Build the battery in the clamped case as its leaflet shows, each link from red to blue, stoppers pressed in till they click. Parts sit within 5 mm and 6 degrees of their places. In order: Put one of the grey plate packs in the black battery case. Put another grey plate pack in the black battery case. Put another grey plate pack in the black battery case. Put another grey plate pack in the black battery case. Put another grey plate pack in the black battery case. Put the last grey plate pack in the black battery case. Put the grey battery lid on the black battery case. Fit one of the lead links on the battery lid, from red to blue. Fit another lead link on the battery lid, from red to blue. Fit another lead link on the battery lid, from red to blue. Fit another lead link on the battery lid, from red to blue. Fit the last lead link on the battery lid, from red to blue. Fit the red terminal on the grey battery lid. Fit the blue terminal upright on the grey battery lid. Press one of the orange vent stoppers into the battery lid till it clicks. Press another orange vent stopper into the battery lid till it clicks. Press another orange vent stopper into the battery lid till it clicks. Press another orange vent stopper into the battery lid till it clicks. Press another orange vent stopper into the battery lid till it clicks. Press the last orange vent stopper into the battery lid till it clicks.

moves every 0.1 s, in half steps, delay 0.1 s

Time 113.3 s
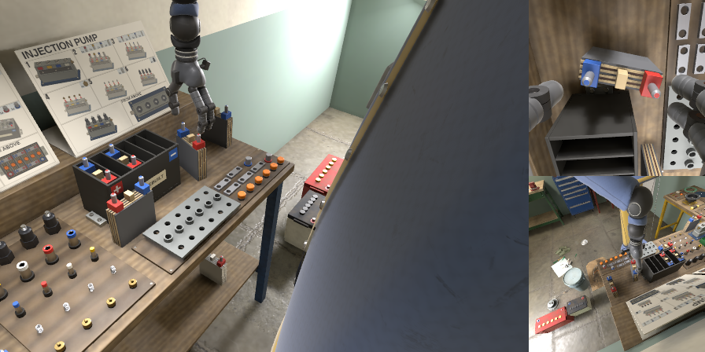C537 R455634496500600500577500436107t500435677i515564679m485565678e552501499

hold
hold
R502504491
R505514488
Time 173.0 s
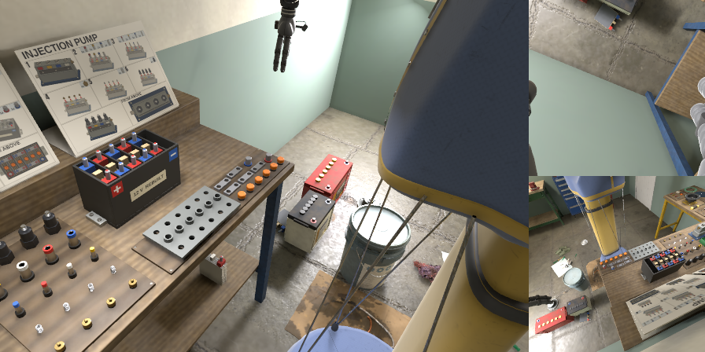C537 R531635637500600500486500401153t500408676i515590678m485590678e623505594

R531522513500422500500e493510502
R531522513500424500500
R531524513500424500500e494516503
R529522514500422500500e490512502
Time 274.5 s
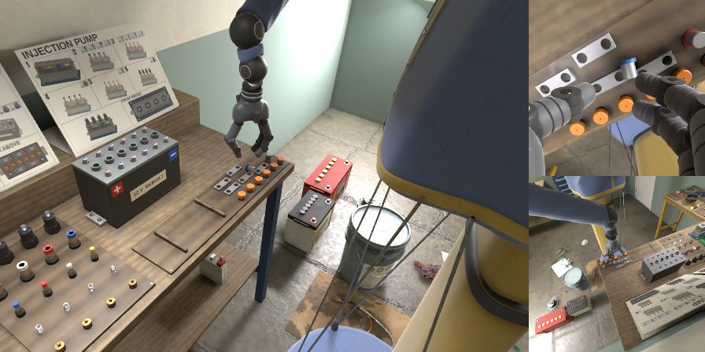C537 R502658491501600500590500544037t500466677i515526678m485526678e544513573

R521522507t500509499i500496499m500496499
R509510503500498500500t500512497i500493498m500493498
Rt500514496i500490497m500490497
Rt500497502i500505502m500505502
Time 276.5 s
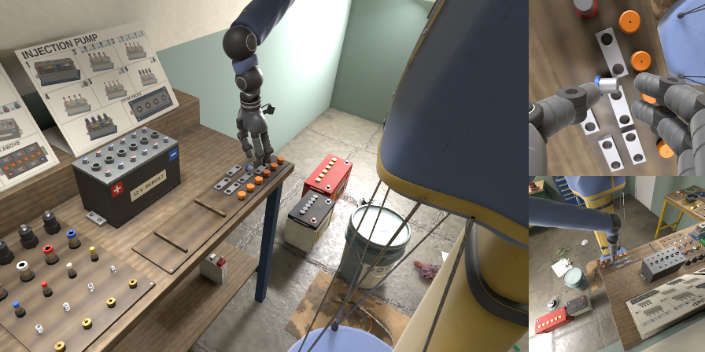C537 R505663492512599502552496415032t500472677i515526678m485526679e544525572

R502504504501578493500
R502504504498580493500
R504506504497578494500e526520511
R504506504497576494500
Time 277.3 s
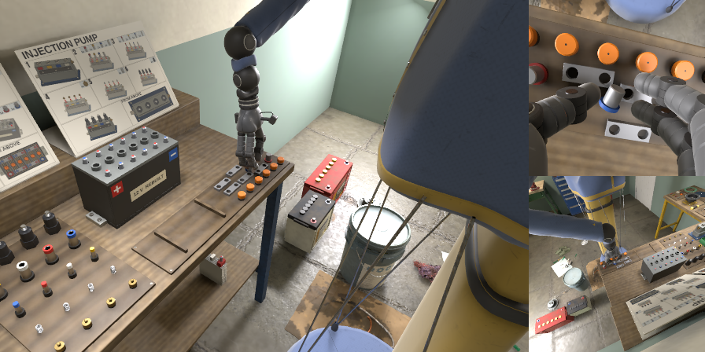C537 R505667493515598486458493409032t500472677i515526678m485526679e558534578

R503530500
R503522500
R503512503
hold
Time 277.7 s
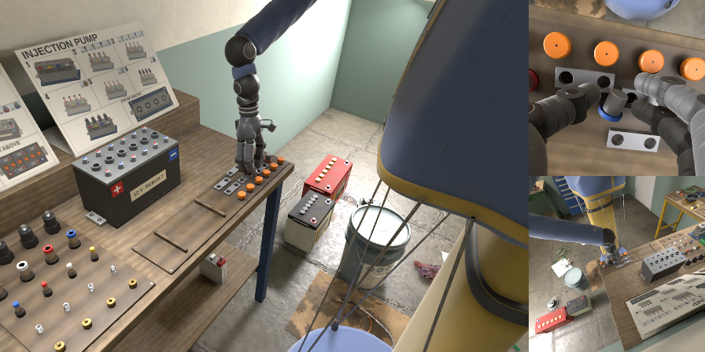C537 R505672493514598485456493411031t500472677i515526678m485526678e559538578

hold
hold
Rt500505500i500496501m500494500
R503502500i500496500
Rt500505500i500495500
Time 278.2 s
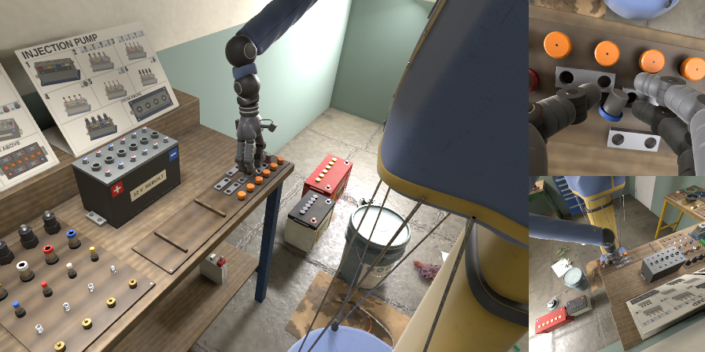C537 R505672493514598485456492411030t500473677i515526678m485526678e559538578

Rt500505500i500495500m500494500
Rt500505500i500495500m500499499
Rt500505500i500495500
Rt500501500i500495500
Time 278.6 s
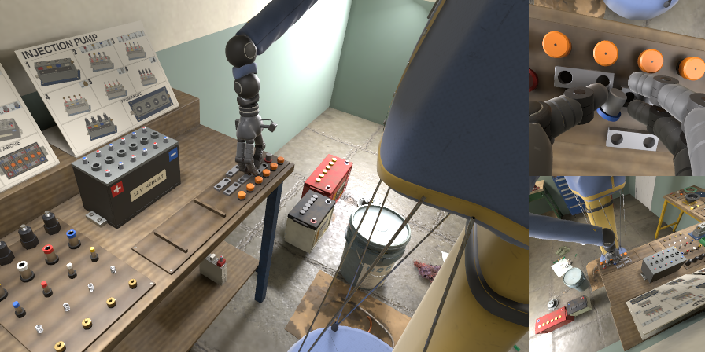C537 R505672493514598485456492411018t500480677i515519678m485522679e559538578

Rt500499500i500495500
Ri500495500m500499500
Ri500495500m500500501
Ri500495500m500501500
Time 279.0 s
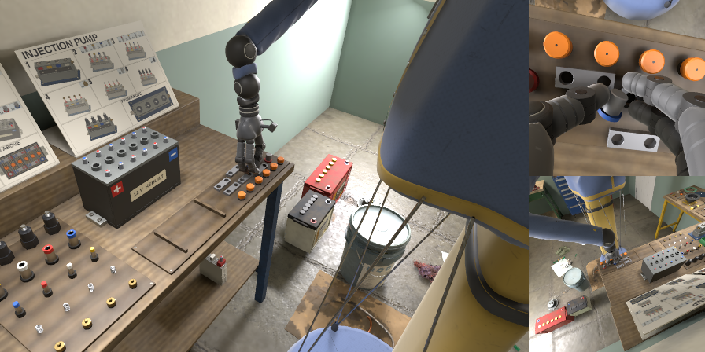C537 R505672493514598485456493410015t500481677i515514678m485523678e559538578

Ri500495500
Rt500503499i500499499m500498499
Rt500506498i500498498m500495499
Rt500509497i500496498m500493499
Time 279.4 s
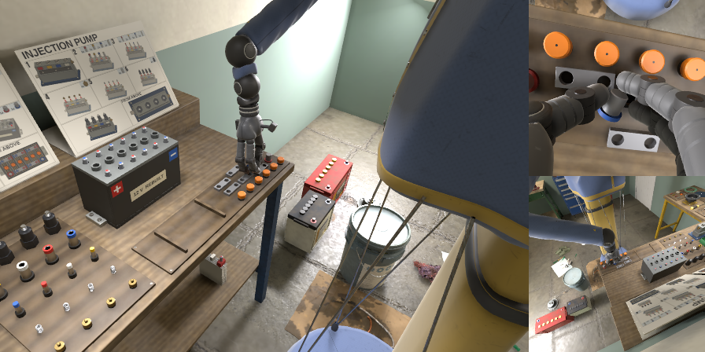C537 R505672493514598485456493410012t500481677i515509678m485523678e559538578

Ri500496498
Ri500497499m500496499
R501500501m500495499
R501498501i500499500
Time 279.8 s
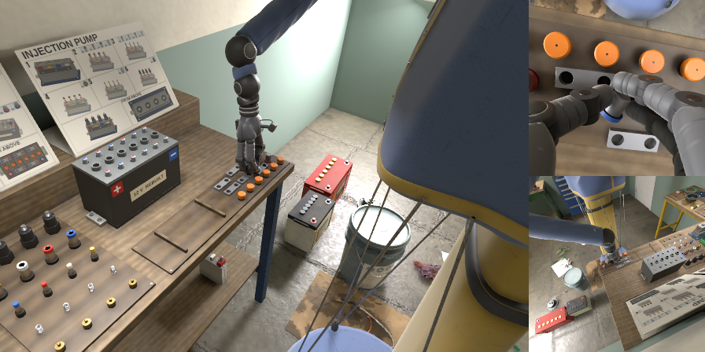C537 R505672493514598485456493410004t500486675i515505676m485520678e559538578

Rm500494498
Rt500502499m500495498
Rt500500501i500502501m500497499
hold
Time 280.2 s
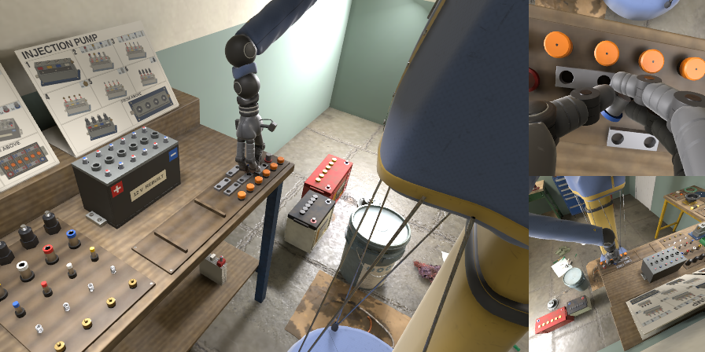C537 R505672493514598485456493410003t500487675i515504676m485519678e559538578

hold
Rt500502499
Ri500499500
hold
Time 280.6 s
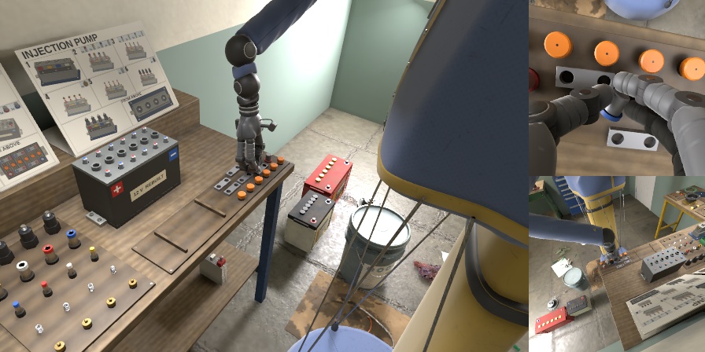C537 R505672493514598485456493410005t500486676i515506676m485519677e559538578

Rt500502499m500497499
hold
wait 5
R503500500
R503496500
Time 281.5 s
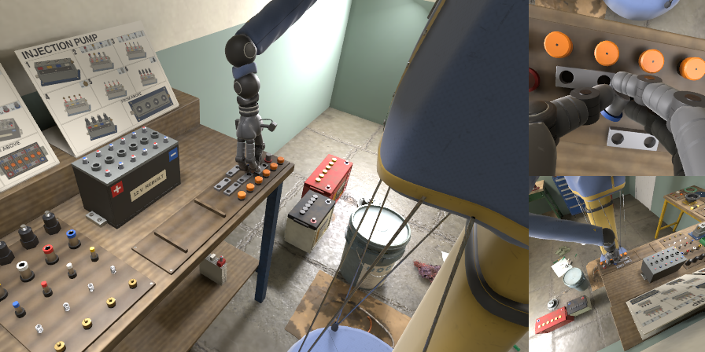C537 R505672493514598485456493410004t500486675i515505676m485519677e559538578

R501490501
R501484501e481488493
R501484501t500502500m500499500
R503488500t500502500i500499500m500499500
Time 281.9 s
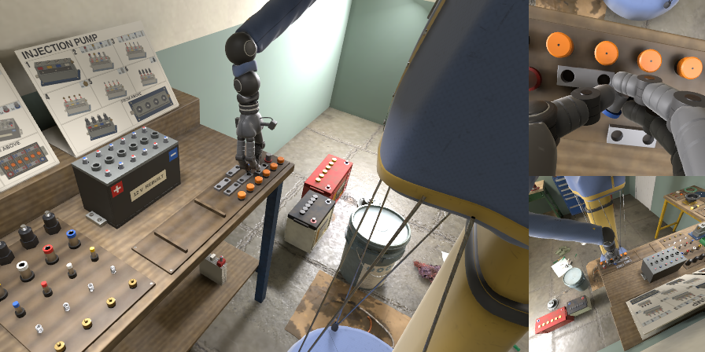C537 R505670493514598485456493410001t500487675i515505676m485517677e559536578

R504496501t500499502i500502502m500500502
Rt500501502m500498502
Rt500502501m500497501
R503500500t500504500m500495500
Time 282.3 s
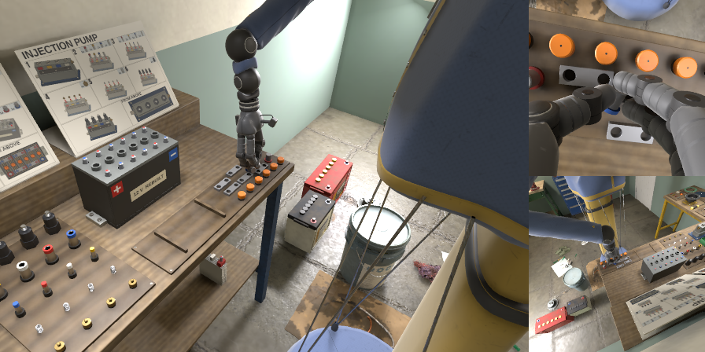C537 R505668493514598485456493410001t500488676i515506678m485516678e559535579

R503494500500498500500m500494500
R500488500500496500500m500494500
R493482499501482501500i500499500m500497500
R486482495503466506500t500510496i500492497m500493497
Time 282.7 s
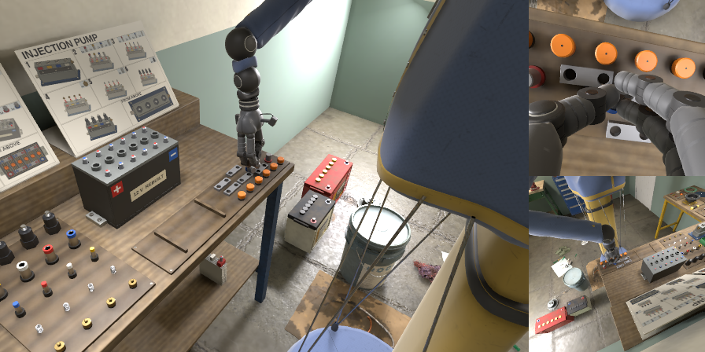C537 R505667493514598485457493410000t500491677i515507678m485510679e559534578

R479486491504450507500t500517492i500487494m500488494
R476494491504442507500t500518490i500485492m500487493e429480465
R473496491504436507500t500510495i500491496m500493497
R473494491503436508500m500494498
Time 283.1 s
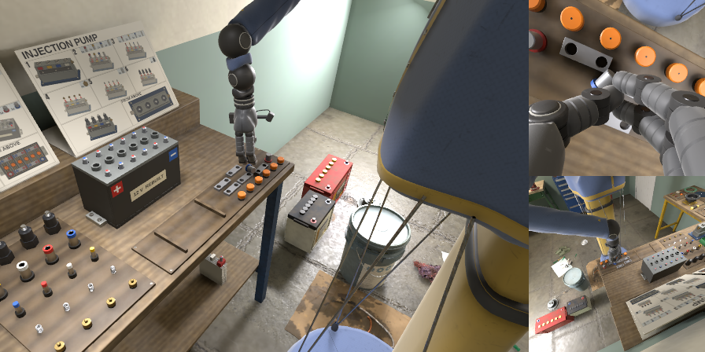C537 R501664491514599492488494401000t500496675i515505678m485506677e550531575

R476496491502436510500t500505497i500495497m500497498
R474496492502436510500t500500499i500499499m500501500
R474496492500436508500t500497501i500501500m500503501e454482473
R473496491499436510500t500499500m500502501
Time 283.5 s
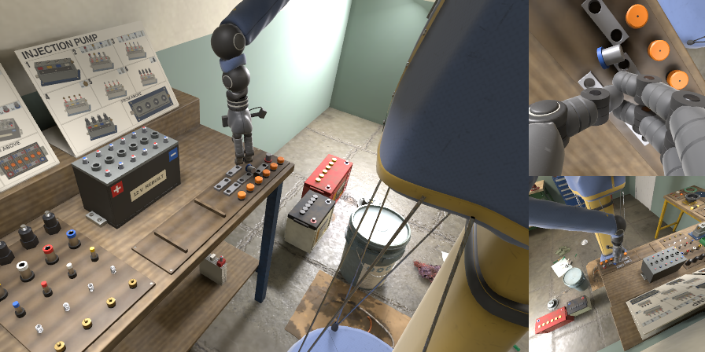C537 R494663489509600500535496406000t500495675i515506677m485507677e541527570

R472496492497436511500m500501500
R474496492496436510500
R480496495496446507500i500499500m500499500
R487498496497462506500
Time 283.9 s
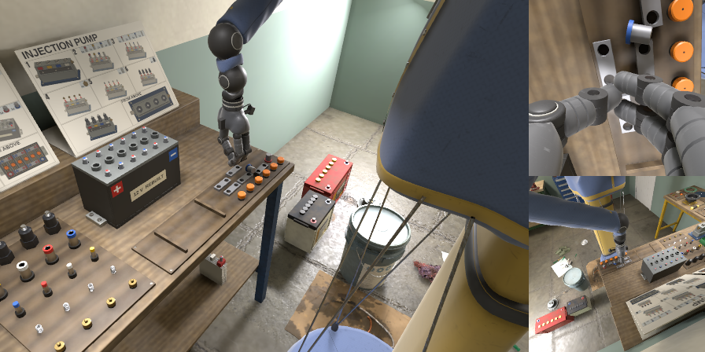C537 R488662487503600501573499432000t500493675i515506678m485508677e537523568

R493498499499480504500e484492490
R499500501499492501500
hold
hold
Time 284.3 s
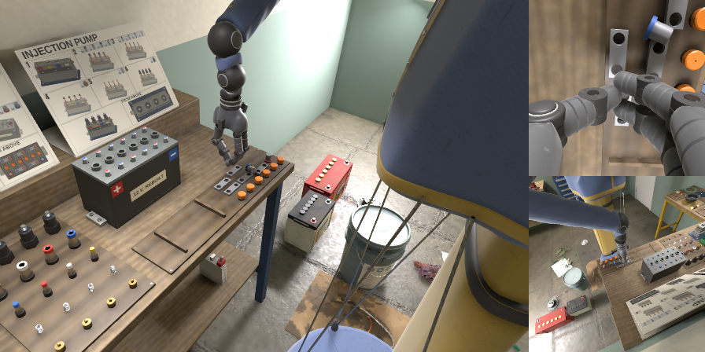C537 R486662487500600500584500446000t500493675i515506678m485508677e536521567

R503500500
Rt500494503i500506502m500506502
Rt500471510i500530508m500527508
Rt500444509i500559507m500558507
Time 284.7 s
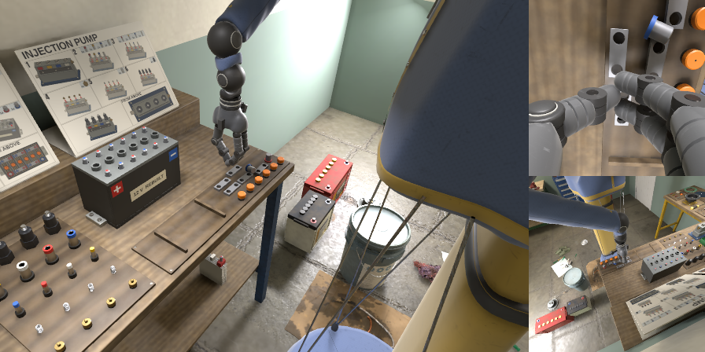C537 R486662487500600500585500447000t500490677i515509679m485511679e536521568

Rt500435501i500558502m500565500
Rt500450494i500554493m500546496
Rt500468492m500528494
Rt500483494i500520494m500517495
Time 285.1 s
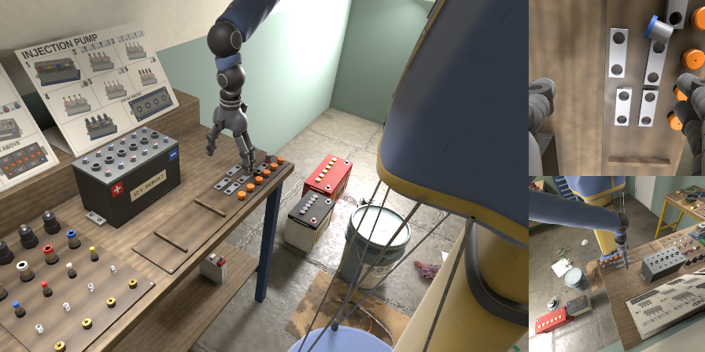C537 R486662487500600500585500447135t500420681i515578682m485577682e537521568

Ri500508497
Rt500498499i500502499m500504498
R504510501t500509499i500491499m500492499
R504522501t500512500i500489500m500489500
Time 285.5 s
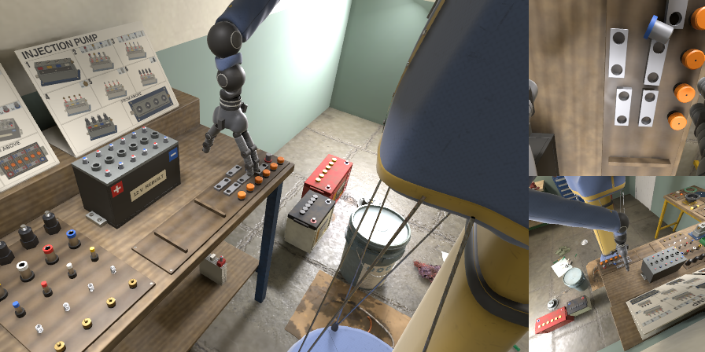C537 R486662487500600500585500447153t500410677i515589679m485589679e537521568

R504530501t500511499i500490499m500490499
R501528501t500508499i500490499m500490499
R501520501t500507500i500489500m500490500
R503510500t500506500i500488500m500489500
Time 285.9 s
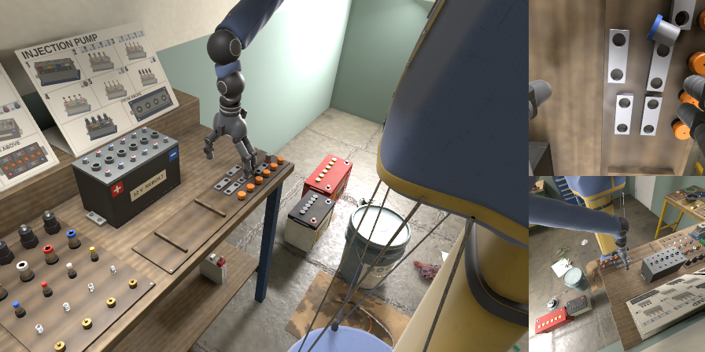C537 R486667487500600500585500447127t500424676i515573678m485573678e536525567

Rt500506500i500488500m500488500
Rt500506500i500488500m500489500
Rt500507500i500488500m500488500
Rt500508500i500488500m500488500
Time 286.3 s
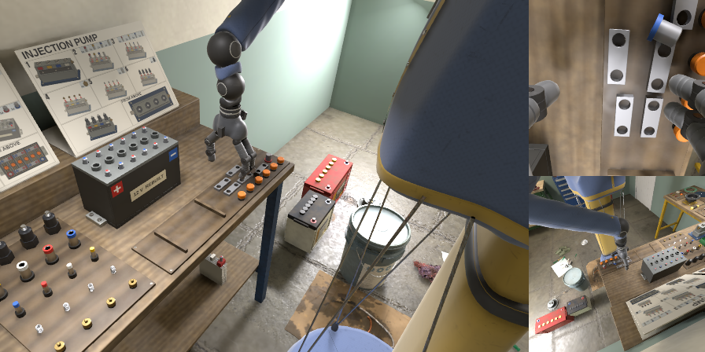C537 R486668487500600500585500447105t500432677i515559678m485560678e536526567

Rt500509500i500488498m500488500
Rt500509500i500488492m500488493
Rt500509500i500488487m500488488
Rt500509500i500488485m500488484
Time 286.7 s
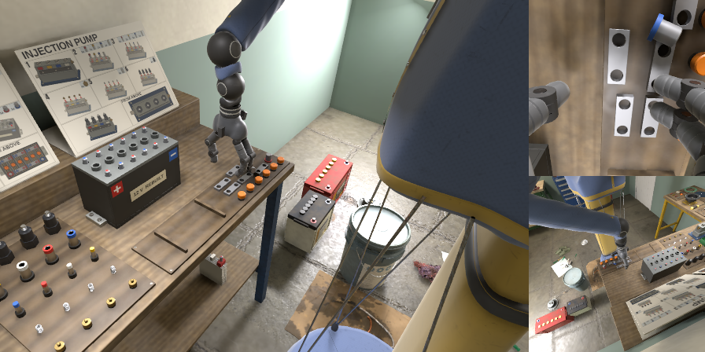C537 R486668487500600500585500447078t500443677i515542673m485543674e536526567

Rt500510497i500489490m500489488
Rt500512490i500490495m500490494
Rt500512485i500491498m500490498
Rt500512485m500494499
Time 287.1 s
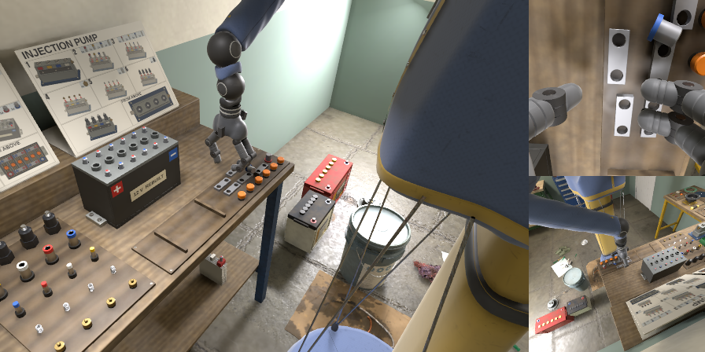C537 R486668487500600500585500447050t500457670i515529661m485529660e536526567

Rt500510491i500496500m500495500
Rt500508496
Rt500506500
Rt500505501i500499500
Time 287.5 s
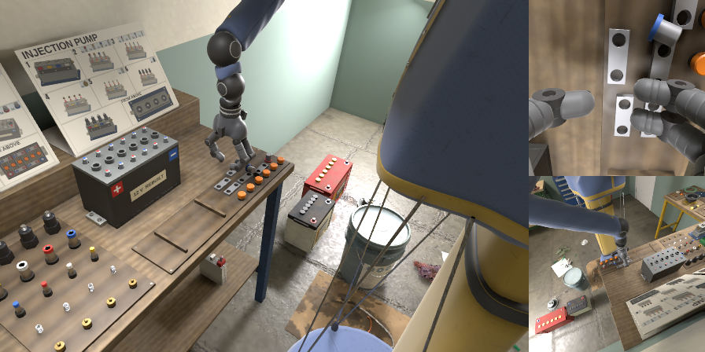C537 R486668487500600500585500447032t500470658i515524660m485523660e536526567

hold
Rt500504499i500498499m500498499
Rt500500499i500499500m500500499
R506506506t500501500i500501500m500501500
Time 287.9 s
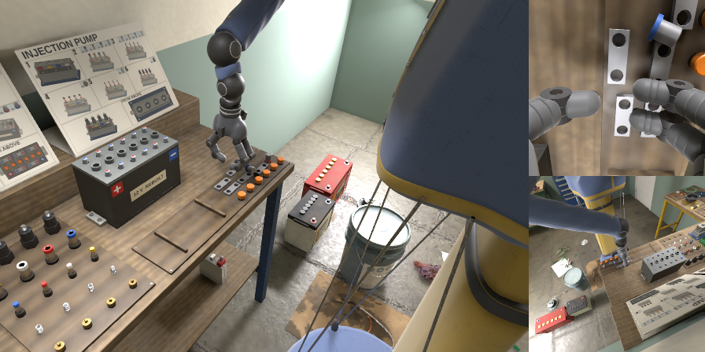C537 R486668487500600500585500447026t500475658i515522660m485522660e536526567

R512512511t500501500i500501500m500501500
R516522518
R516530521501498501500t500501500
R513536518
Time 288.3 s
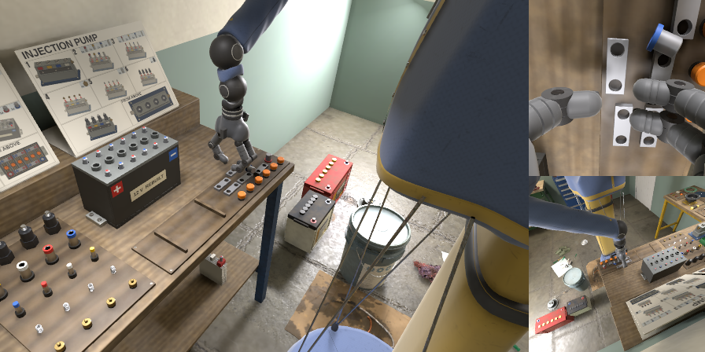C537 R487671489500600500585500447026t500475658i515523660m485523660e538527568

R510536510
R506530503
R503520500
R501512501
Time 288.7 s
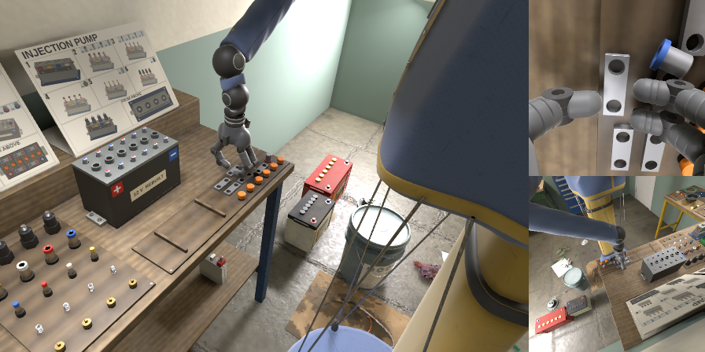C537 R488677491500600500585500447025t500476658i515523660m485523660e539532568

hold
hold
Rt500501500i500499500m500499500
Rt500505500i500495500m500495500
hold
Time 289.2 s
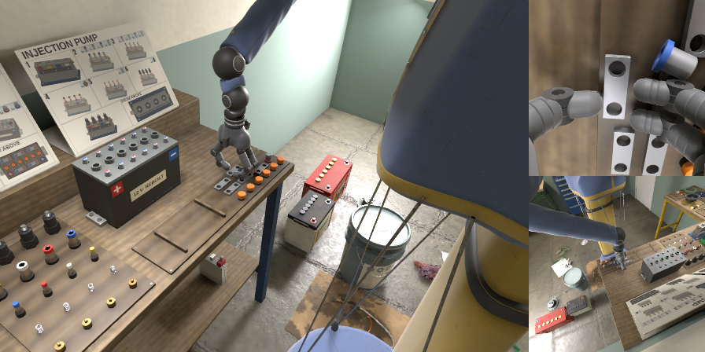C537 R488678491500600500585500447024t500476658i515523660m485523660e539533568

Rt500504500i500495500m500495500
Rt500503500i500495500m500495500
Rt500503500i500495500m500495500
Rt500499500i500500499m500500499
Rt500501498i500499499m500499499
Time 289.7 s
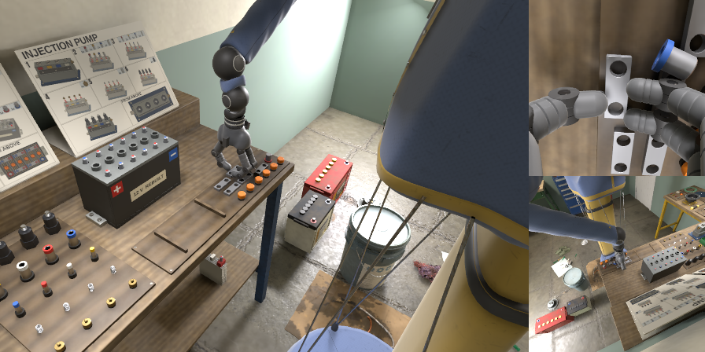C537 R488678491500600500585500447015t500480660i515517661m485517661e539533568

Rt500503497i500498498m500498498
Rt500504497i500497499m500497499
Rt500505498i500496499m500496499
hold
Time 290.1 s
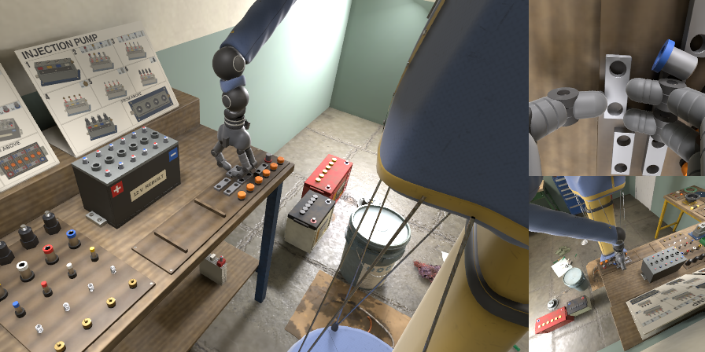C537 R488678491500600500585500447015t500480658i515517660m485517660e539533568

hold
Rt500505497i500496498
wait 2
R503496500e484496490
R503488500e486492492
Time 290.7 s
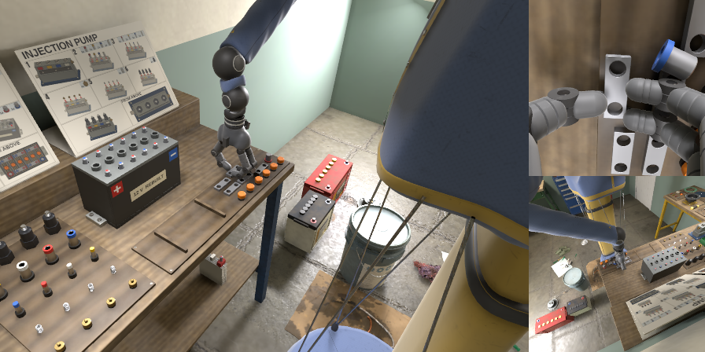C537 R488678491500600500585500447015t500480659i515517660m485517660e539533568

R494464494e481480490
R483440486e473464488
R461420471e456452477
R443412459500500500500e440452462
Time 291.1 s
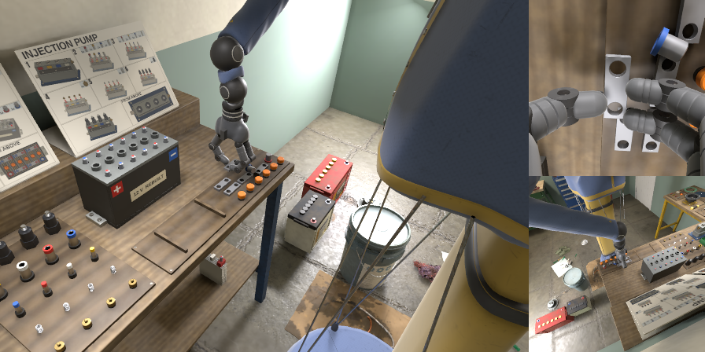C537 R486669489499600500585501447015t500480659i515517660m485517660e538528568

R430408449e431450453
R427408446501500501500e427452444
R427412444e428450442
R425414445
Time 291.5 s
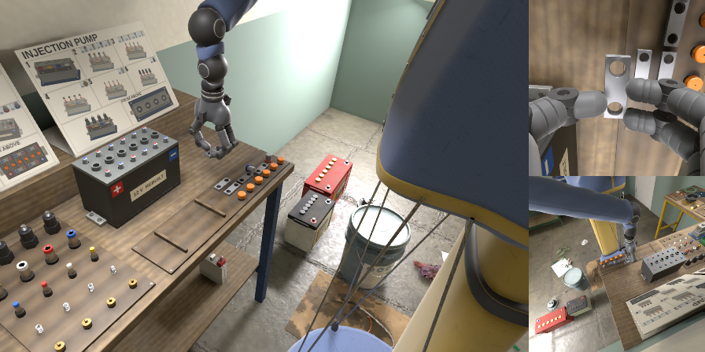C537 R471650478498600501585502447015t500480659i515517660m485517660e527517561

R424426444
R418434441501500501500
R414454434
R412468433e423490410
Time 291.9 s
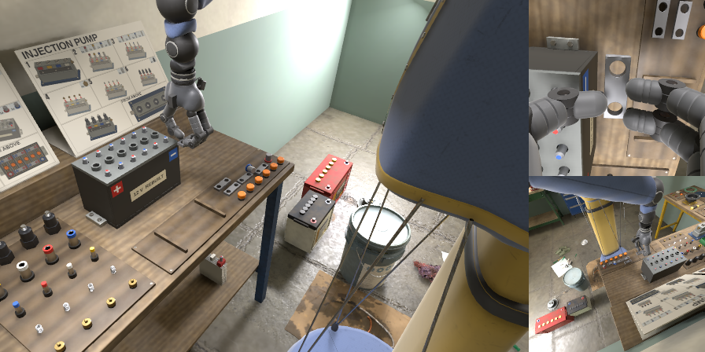C537 R454635466498600501585502447015t500480659i515517660m485517660e515507550

R407482430e421496400
R402492429500500503500
R407506430502500504500
R414510434
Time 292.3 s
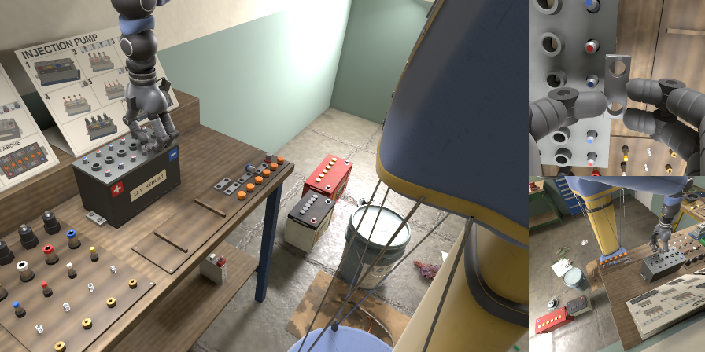C537 R434632451498600501585502447015t500480659i515517660m485517660e501505532

R438512452
R467514474
R490510493
R500504500
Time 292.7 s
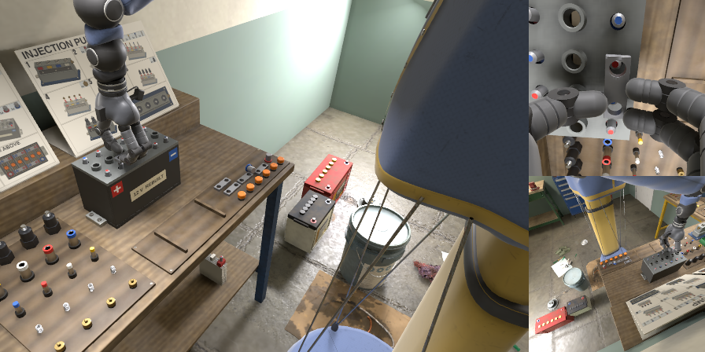C537 R422635442498600502585503447015t500480659i515517660m485517660e493508518

hold
hold
R503504503501500501500
R502510504
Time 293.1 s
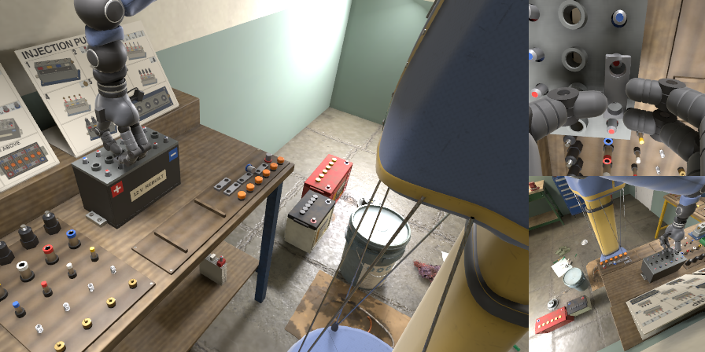C537 R422635442497600502585504447015t500480659i515517660m485517660e493509517

R502516504501502501500
R503522503
R504520501501500501500
R504514501
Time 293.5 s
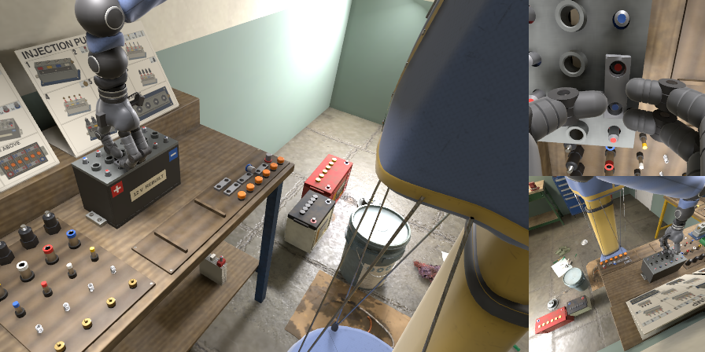C537 R422639442496600503584505447015t500480659i515517660m485517660e492511517

R501506501
hold
R504500501
R504500501
hold
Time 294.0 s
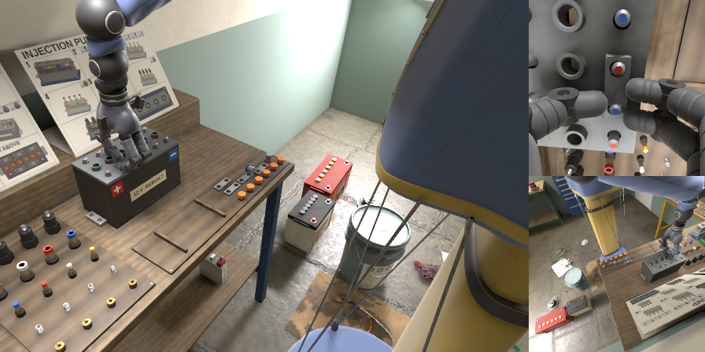C537 R421640442496600503585505447015t500480659i515517660m485517660e492512517

hold
Rt500503499i500498499m500498499
Rt500501500i500499500m500499500
Rt500498500i500502500m500502500
Rt500497500i500503500m500503500
Rt500495500i500505500m500505500
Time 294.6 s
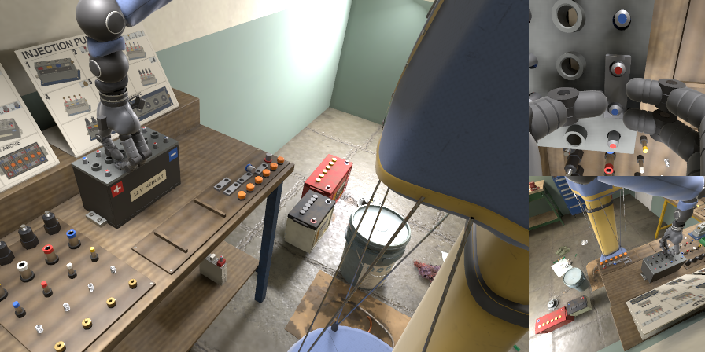C537 R421640442496600503585505447015t500480659i515517660m485517660e492512517

Ri500505500m500505500
hold
hold
hold
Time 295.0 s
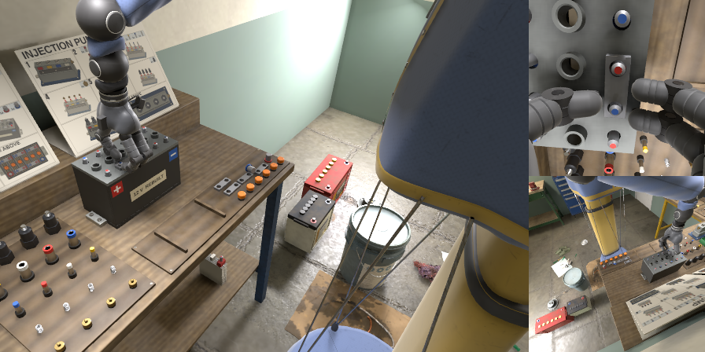C537 R421640442496600503585505447025t500475659i515523660m485523660e492512517

hold
Rt500501500
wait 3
R504490501
R507476504e490486482
R529466514498500496500
R563468530497500494500
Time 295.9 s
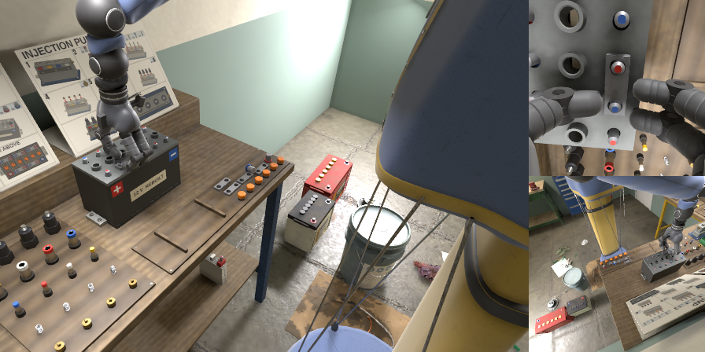C537 R422638443496600503585505447025t500476659i515523660m485523660e492510517

R593480547494500492500
R616492558493500490500
R624500561491500489500
R624508561493500487500
